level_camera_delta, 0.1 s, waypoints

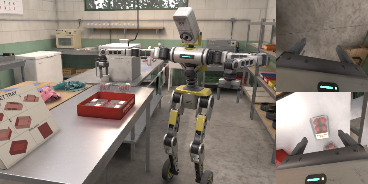R -306 450 2260, 1 100 -1, 31 0 95, 104. L 529 434 1438, 0 100 0, 83 0 -55, 101. Base. Camera 586, 0 26 97, 100 0 0

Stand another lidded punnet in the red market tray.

R493524505501501501500 L500500500 B501500500
